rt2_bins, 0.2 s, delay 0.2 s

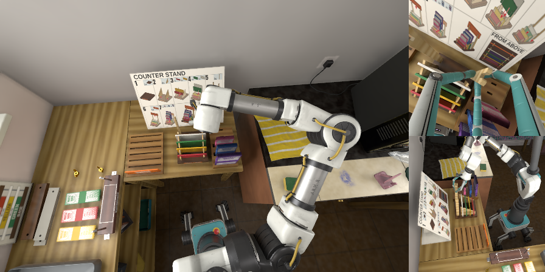R 636 -88 187, 44 -3 -90, -14 -99 -4, 4, tips 0 -9 199, 6 6 198, -6 6 198. Camera 287 -19 891, 36 -8 -93, -23 -97 0

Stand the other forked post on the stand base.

0 128 128 127 128 128 128 255 128 128 128 128 128 128 128 128 128
